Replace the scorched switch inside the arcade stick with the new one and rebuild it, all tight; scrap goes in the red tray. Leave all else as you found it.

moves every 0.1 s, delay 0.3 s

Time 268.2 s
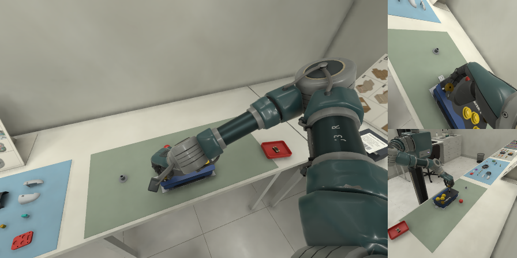C545 R474632321500600499423501564017t514530624i524563625m506561625r490543556l478542551e565547324 E480546

R499500497
R498500496
R496501494500499499500
R496501494
R497502495
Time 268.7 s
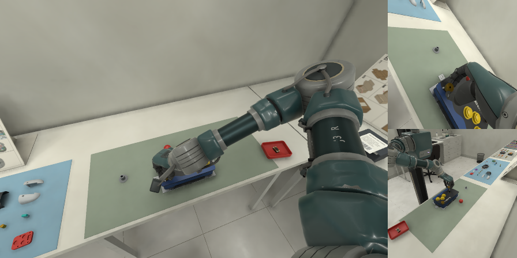C545 R475633321501600499423501564017t514530624i524563625m506561625r490543556l478542551e566548324 E480546

R499502497
R499502499
R499502499
R499503499
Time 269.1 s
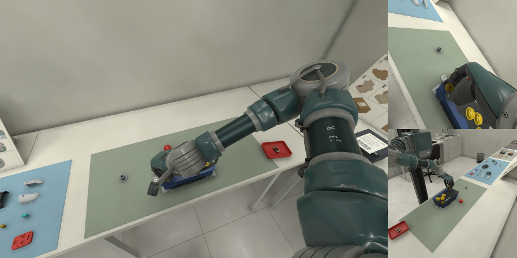C545 R474634319501600499423502563017t514530624i524563625m506561625r490543556l478542551e564548325 E480546

Rt502510497
R500502499
R500502499
R500503499
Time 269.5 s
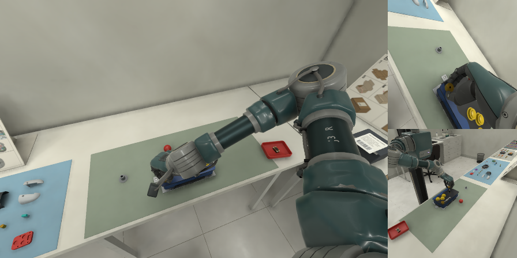C545 R473635319501600499423501563017t514530624i524563625m506561625r490543556l478542551e563549325 E480546

R500502498
R500501498
Rt501512497i499493498
R499499499t501514497m500494498
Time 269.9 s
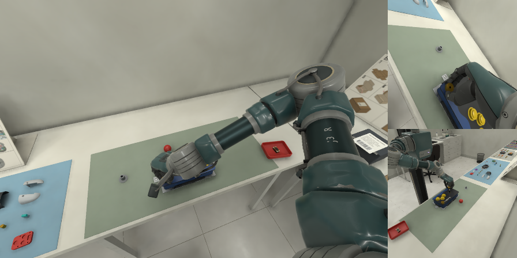C545 R474636319501600499423502563017t515530624i524563625m506561625r490543556l478542551e563550325 E480546

hold
hold
Rt501514496
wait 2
R500500498500513500500
R500500498500529500500t501517495i498491498m500492497
R500501498500545500500t502518494i498490497
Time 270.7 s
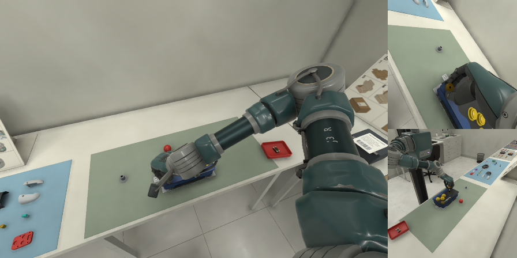C545 R473636320501600499423502563017t515530625i524563625m506561625r490543556l478542551e563550325 E480546

R500501499501555500500t503520493i498489496m499490496e454525510
R500501499501561500500t503523492i498488496m499489495
R500500499500562499500t504526491i498487496m499488495e445517505
R500500498500562499500e442494503
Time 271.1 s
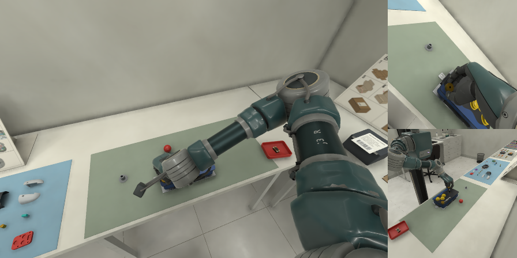C545 R474636320501600499450502586017t514530624i524563625m507561626r490543556l478542551e557556327 E480546

R499500498500562499500e440472500
R499500499500563499500i498487495
R500500499500563499500
R500500499500563500500e478491497
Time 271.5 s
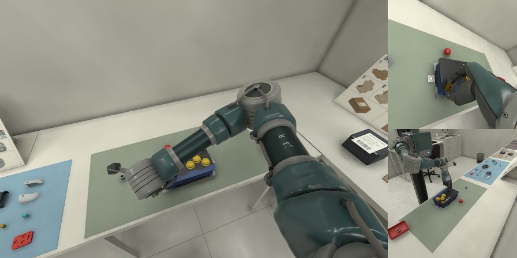C545 R474636320500600499533501595016t514530624i524562625m506560625r490543556l478542551e535561330 E480546

R500500499500562500500
R499500499500562500500e494490500
R500500500499562500500
R500500500500562500500
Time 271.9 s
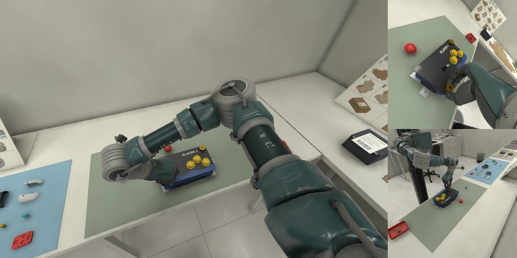C545 R474636319500600499594500535015t513530625i525561625m506559625r490543556l478542551e522558329 E480546

R500500500500563501500e527510503
R500500500500563501500
R501500500500562501500
R501500500500562500500t507526490m500490495
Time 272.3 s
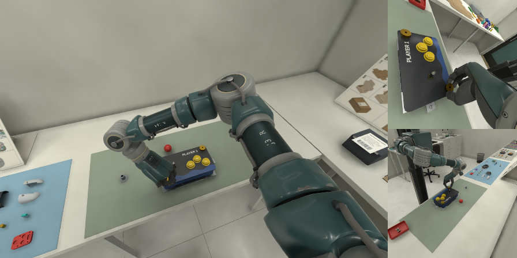C545 R474635319501600500587499450015t513530624i525561625m506559625r490543556l478542551e524557329 E480546

R500500500501562500500
R500500500501563501500
R501500500501562501500
R501500499500560501500
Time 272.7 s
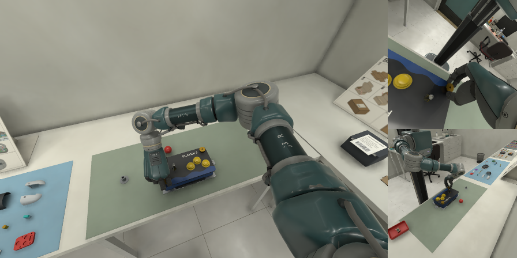C545 R474638319501600500517500402015t512530624i525561625m506560625r490543556l478542551e539563329 E480546

R501500499500558501500
R500500499501550502500
R500500498501540501500t505521493i497487496m500491496
R500500498501524501500t502509498i498495499m500496499
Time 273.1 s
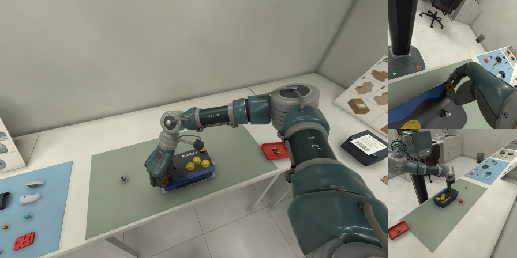C545 R473638319501600500436501423015t514531624i525562625m506560625r490543556l478542551e560562326 E480546

Rt499500500i500500499m500501500
R500500498501491500500t500499500i500501500m500501500
R500500499500476500500t500499500i500502500m500502500
R499500499500459500500t500498500i500502500m500502500e483523506
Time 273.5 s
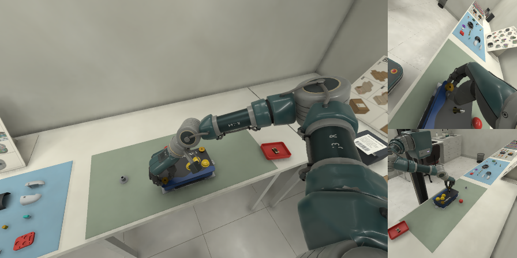C545 R473638320501600500405501470016t514531624i525563625m506561625r490543556l478542551e568556324 E480546

R499500499500447500500t500496500i500504500m500504500
R499500498500440500500t501495500i499505500m500506499r500499502l500500503
R499499498500438500500t501497500i499503500m500506499r500498506l501498505
R499500498500437500500i499500500m500502500r500499504l500499503
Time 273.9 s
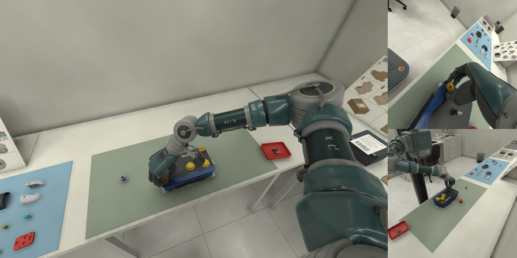C545 R473637320501600500417501444021t514529625i525566625m506564626r490543556l478542551e565559325 E480546

R499500499501437499500r500499506l501498504
R500500499501438499500r500499505l501499504
R500500499501438499500l501499503
R500500499501438499500l500500502
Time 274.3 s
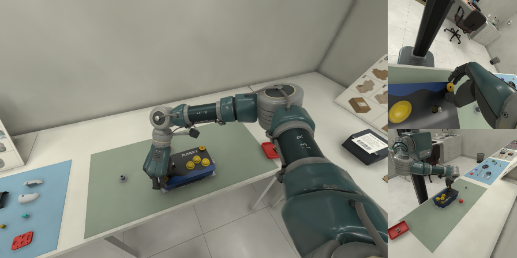C545 R473636319499600499489499401030t514525625i524570625m506570625r490541560l478540555e547563329 E480546

R500499500502437500500r500500501e462485497
R500500500502437500500e470478497
R500500500501438499500
R500501499501438499500
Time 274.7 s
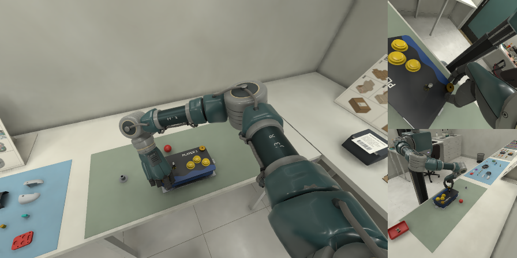C545 R474636319500600499569499428030t514524625i524569625m506569625r490540565l479539559e528562329 E480546

R500498500501438500500
R500500499501438500500
R500500499500439499500e504476499
R500500498500439499500
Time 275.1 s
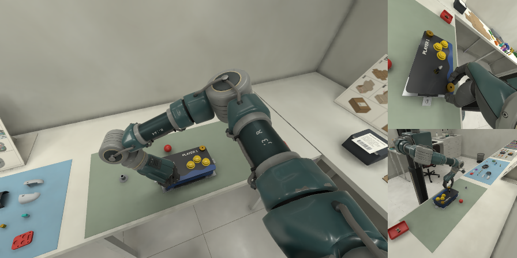C545 R474636320500600499600500508030t514524625i524569625m506569625r490540566l479539560e519554328 E480546

R500499499500439500500
R499499499500438500500
R500499499500438500500e544486501
R499500498500438500500e564503502
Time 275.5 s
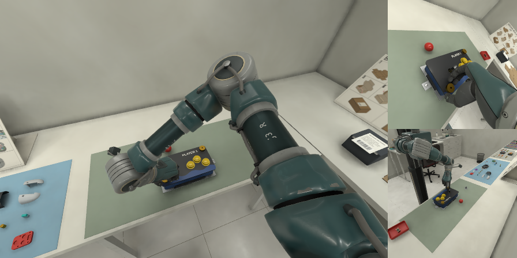C545 R474636320501600499558500582030t514524625i524569625m506569625r490540566l479539560e521545328 E480546

R500500498500440500500t501503500i500499500m500498500e574516498
R500500500501448501500t501506500i500496500m500495500e569516494
R500499500500459501500i500496500m500495500e554515491
R499499500500475501500t500505500i500495500m500495500
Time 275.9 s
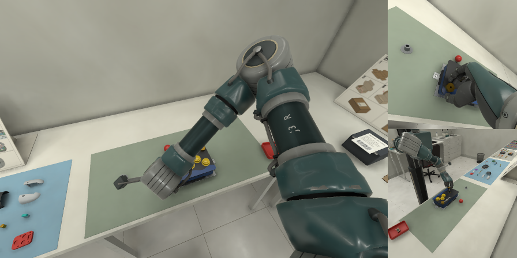C545 R474636319502600499474502596030t514524625i524569625m506569625r490540566l479539560e539540329 E480546

R499500500500490501500t500505500i499500500m500499500
Rt500506498i499497499m500497498
R499500500t501516495i499493498m500492497r500500497l500500497
R499500500500501500500t502524490i499488496m500488495l501500497e502506499
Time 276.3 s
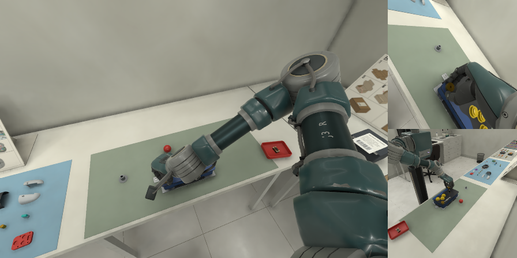C545 R474636319501600500424501565020t515530625i524565626m506564626r490540566l479539560e559545326 E480546

R499499500500511500500t502524490r500500497e504517501
R499499499500525500500t503525491i498488497m500488495r500500497l501501498
R499500499500541500500l501500498
R499500499500553500500i498488496r500500497l500500498e455523509
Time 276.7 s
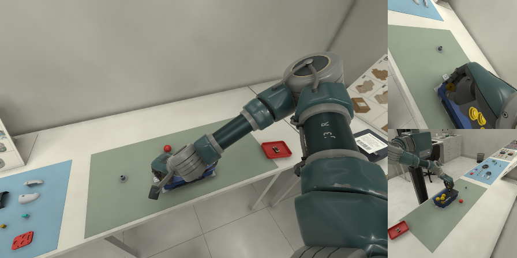C545 R474636319501600500423501564017t515532624i524564625m506563625r490540564l479539557e560545326 E480546

R499500499500560500500r500500497l500500498
R499500500501562499500e445521505
R499500499500563499500t503525490r499501497l500501498e443504502
R499500499500563499500e441481499
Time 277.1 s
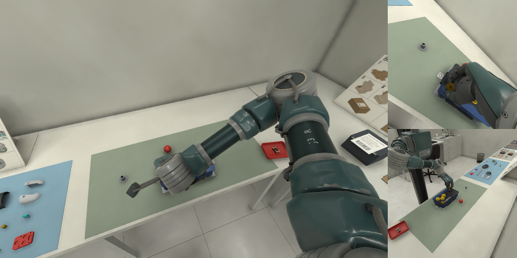C545 R473637319500600499464501593016t515532624i524563625m507562625r491540560l479539555e551556329 E480546

R500499499500562499500
R500499500501563499500r500501499l500501499e467491496
R500500500500563500500e480498497
R500499500500563500500e487496498
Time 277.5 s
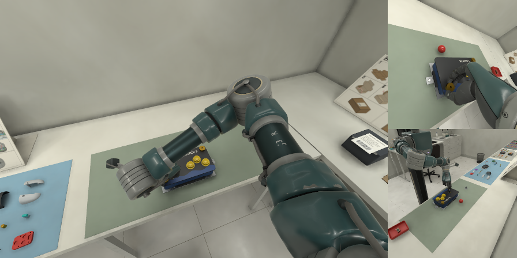C545 R474637319500600499549501587016t515531624i524562625m507562625r490541557l479541552e529557330 E480546

R500499499500562500500i498490497r500502499
R500499499500562500500e505500501
R501500499500562500500e514499503
R501499500500563501500
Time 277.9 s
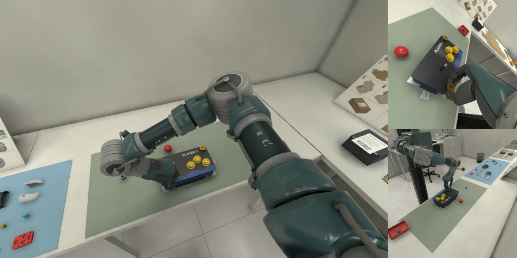C545 R474636320500600500598500518016t515531624i524563625m507562625r490542556l478542551e520556328 E480546

R501499500500563501500
R501500500500563501500
R500500499500562501500
R500500499500562501500
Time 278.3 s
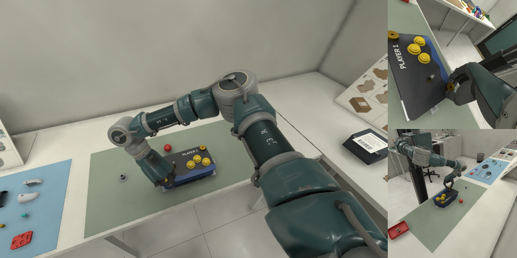C545 R474635320501600500577500436016t515531624i524563625m507562625r490543556l478542551e525555329 E480546

R500500499500563501500
R500500499500563501500
R500499499500562501500
R500499499501560501500t504525490
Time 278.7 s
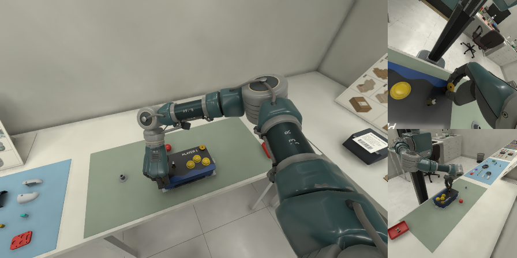C545 R474635319501600501500501400016t515531624i524563625m507562625r490543556l478542551e543558329 E480546

R500499499501552501500
R500499499501542501500t504523492m499489496
R499499499500527501500t501510497i499495499m499495498
Rt499500500i500500499m501500500
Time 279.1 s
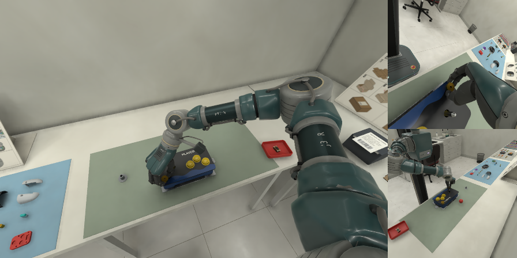C545 R473635319502600500424501436016t515532624i524563625m507563625r490543556l478542551e563555326 E480546

R499500499501493501500t499499500i500501500m501501500
R499500499501477500500t500499500i500502500m500502500
R500500499500462500500t500499499i500502500m500502499
R499500499500450500500t500497500i500503500m500504500
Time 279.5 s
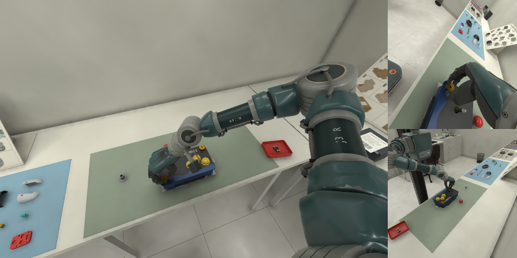C545 R473635319501600500404501472018t515530624i524564625m506563625r490543556l478542551e567549324 E480546

R499500498500442500500t500496500i500504500m500505500r500498504l500499501
R499499498500439500500r500499503l501498506
R499499498500438499500i499501500m500501500r500498507
R499499499500438499500r500499504l500499502
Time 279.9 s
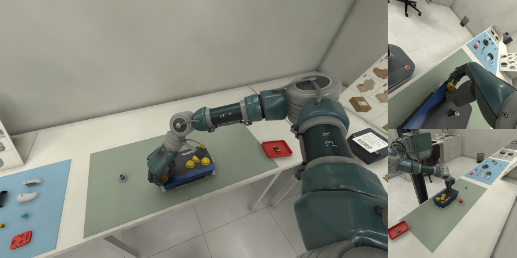C545 R474635320500600500428501431024t515528624i524567625m507566625r490543556l478542551e562557326 E480546

R499499499501438499500r500500503l500500502e446496503
R500500499501438499500r500500502
R500500499501437499500
R500501499501437499500r500500502l500500502
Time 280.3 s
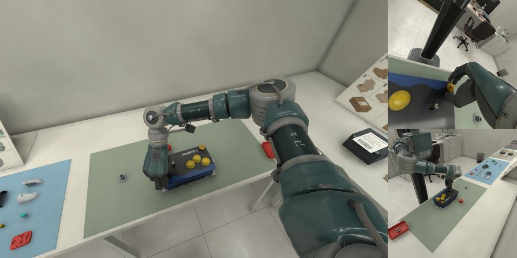C545 R474635319500600500506500400029t515525624i524569625m507569625r490541562l479539557e542560329 E480546

R500499500501438500500r500500502
R500499500502438500500e479484497
R500499500502438500500r500499501
R500500499501438499500
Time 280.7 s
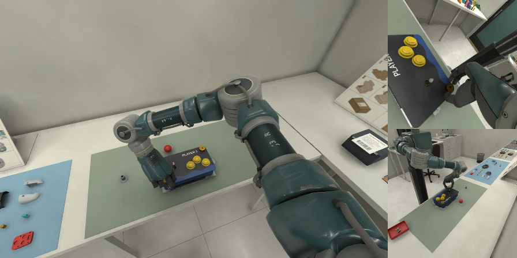C545 R474637319500600499581499441029t515525624i523569625m507569625r490541564l478539558e525559329 E480546

R500500499500438499500e496479498
R500499499500438499500
R500499499501438500500
R500500498500439500500
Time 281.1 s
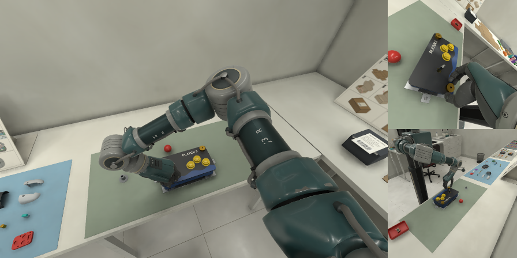C545 R474636320500600499597500525029t515525624i523569625m507569625r490540566l478539559e519552328 E480546

R499500499500439500500
R499499499500439500500e537482500
R499499498500438500500e562505502
R500499498500438500500e575515499
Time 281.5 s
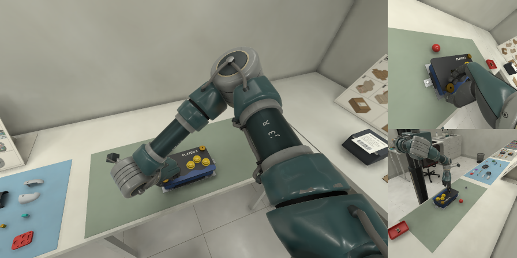C545 R474636320501600499542500591029t515525624i523569625m507569625r490540566l478539559e523543328 E480546

R501500500501446501500t500504500i500496500m500495500e571514495
R500499500501456501500e554513491
R499500500500472501500t500504500i500495500m500495500e538510493
R499499501500487501500t500504500i500501500m499500500
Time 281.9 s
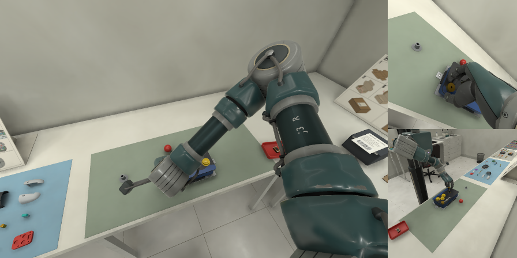C545 R474636319502600499457502590029t515525624i523569625m507569625r490540566l478539559e545541329 E480546

Ri500501500m500501500
Rt500504499i500497499m500497499
Rt501513496i499491498m500492497r500500497l501500498
Rt502522492i499488497m499488495
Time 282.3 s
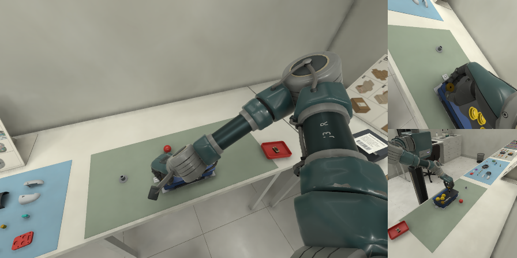C545 R473637319501600500423501563021t515529624i524565625m506565626r490540566l478539559e559545326 E480546

R499500499t502524491i498489497m499488495r500500497l501500497
R498500500t502524491i498489497r500500497
Rr500500497l501500498
Rm500489496r500500497l500500498
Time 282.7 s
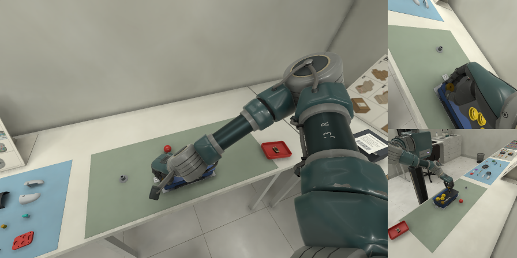C545 R474637319500600500423500563017t516531624i524563625m506563625r490540564l479539558e560545326 E480546

Rr500500497l500500498
hold
R499500499500503500500r500501498l500501498e503506500
R499500499500515500500e501522501
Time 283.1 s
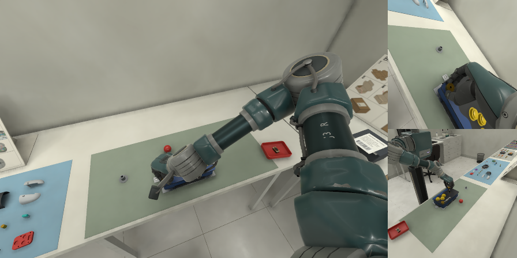C545 R473637319500600500423500563016t515531624i523562625m506562625r491540561l479539555e560545326 E480546

R499500499500530499500
R499501499500546499500r499501498l500501499
R499501499500556500500e453522510
R499500500500561500500e446520507
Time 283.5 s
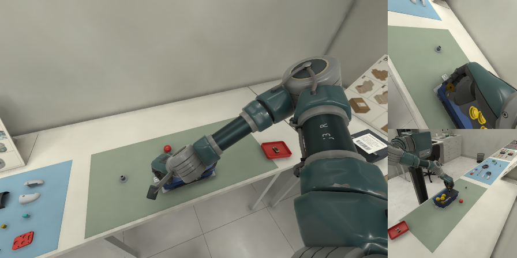C545 R473636319500600500428500569016t515531624i523562625m506562625r491541558l479540553e560548327 E480546

R500500500500563500500r500502499l500501499
R500501499500563499500e446507500
R500501499500562499500e444481499
R500500499501562499500
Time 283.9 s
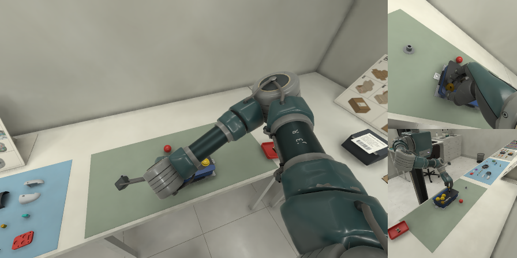C545 R473637320500600499492501600016t515531624i523562625m506562625r490541556l478541552e544558330 E480546

R500500499501563499500e469492496
R500500499500563500500
R500500499500563500500
R500500499499563501500e501508500
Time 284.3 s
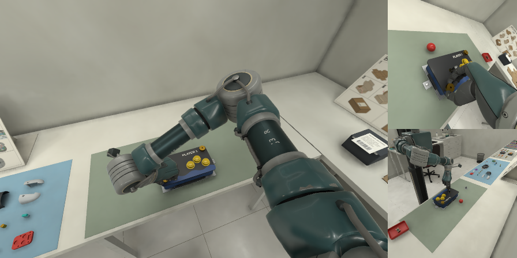C545 R474636320500600500571500570016t514531624i523562625m506562625r490543556l478542551e525556329 E480546

R500500499499562500500
R500500499500562500500
R500501499500563501500
R500501499500562501500
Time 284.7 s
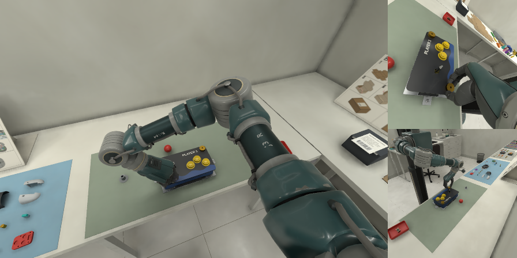C545 R474637320500600500599500489016t514531624i523562625m506562625r490543556l478542551e521559328 E480546

R500500499500562501500
R500500499500562501500
R500500499500562501500
R500501499500562501500
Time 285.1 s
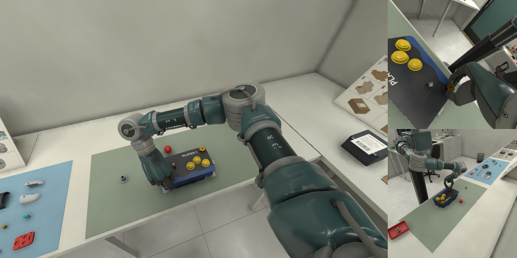C545 R474638320500600500555500417016t514531624i523562625m506562625r490543556l478542551e531564329 E480546

R500501499500562501500
R500500499501560501500e551490488
R499500499501557501500t504524491i498489496
R499500499501548501500
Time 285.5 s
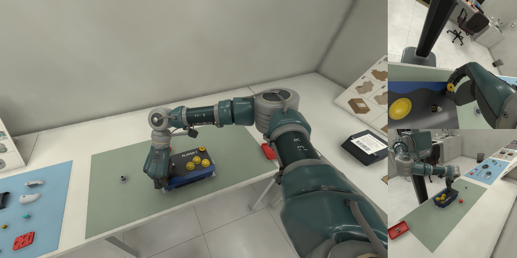C545 R474638320501600500471500404016t515531624i523562625m506562625r490543556l478542551e551566328 E480546

R499500499500538501500t503519494i499491497m499491497
R499500499500523501500t500507498i500496499m500497499
R499500499500508500500t499500500i500501500m500501500
R499500499501490500500t499499500m500502500
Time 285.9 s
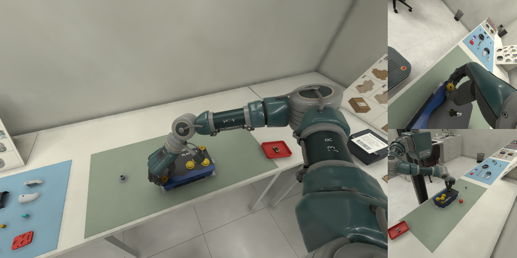C545 R473636320501600500412501453016t516531624i523563625m506562625r490543556l478542551e568560324 E480546

R499500499501474500500t499499500i499502500m500502500
R500501499500458499500t499498500i500502500m500502500
R499500498500446499500t500496500i500504500m500505500r500499501l500500501
R499500498500439500500i500504500r500498504l501498503
